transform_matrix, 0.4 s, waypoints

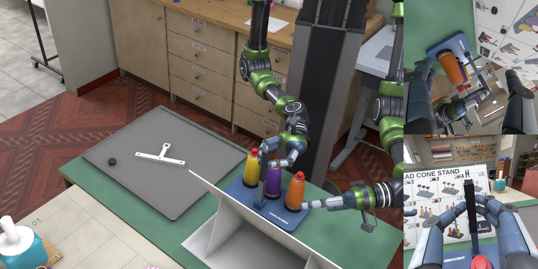R 574 -69 1022, 89 -45 -1, -45 -89 0, 11, tips 0 -14 144, 12 14 146, -12 14 147. L 627 90 958, -7 -78 -62, 70 -48 53, 126, tips 0 75 145, 12 -74 147, -12 -74 147. Base. Camera 1405 45 1787, -73 -27 -63, -35 94 0
right matrix: 0.004 -0.454 0.891 0.574 -0.004 -0.891 -0.454 -0.069 1.000 -0.002 -0.006 1.022; gripper: 0.011; thumb: 0.000 -0.014 0.144; index: 0.012 0.014 0.146; middle: -0.012 0.014 0.147
left matrix: 0.709 0.702 -0.072 0.627 0.395 -0.479 -0.784 0.090 -0.585 0.527 -0.617 0.958; gripper: 0.126; thumb: 0.000 0.075 0.145; index: 0.012 -0.074 0.147; middle: -0.012 -0.074 0.147
base: 0.000 0.000 0.000

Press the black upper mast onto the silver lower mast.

right matrix: 0.002 -0.442 0.897 0.573 -0.001 -0.897 -0.442 -0.069 1.000 0.000 -0.003 1.042; gripper: 0.023; thumb: 0.000 -0.022 0.145; index: 0.012 0.022 0.147; middle: -0.012 0.022 0.147
left matrix: 0.709 0.702 -0.072 0.626 0.395 -0.479 -0.784 0.089 -0.584 0.527 -0.617 0.958
